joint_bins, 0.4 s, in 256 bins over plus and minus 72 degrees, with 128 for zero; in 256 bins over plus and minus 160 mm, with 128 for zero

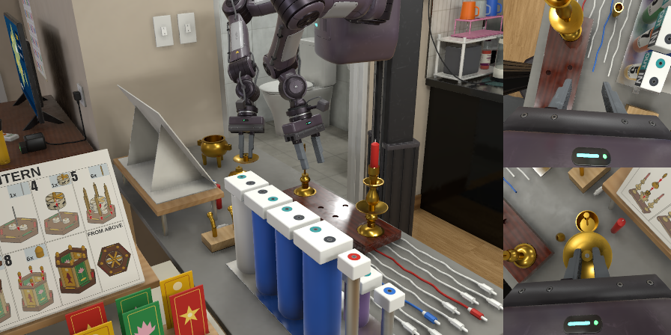R joints 81 31 -125 108 -22 -18 -99, 390 4 156, 16 47 -87, 95 -31 0, 17. L joints 100 39 -137 132 -71 -11 118, 242 255 213, -17 30 -94, 86 51 0, 50. Torso joints 878. Base. Camera 590 1446 733, -14 -91 -39, -98 17 -5

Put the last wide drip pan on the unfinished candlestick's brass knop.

143 119 129 134 116 156 102 1 128 128 128 128 128 128 128 116 128 128 128 128
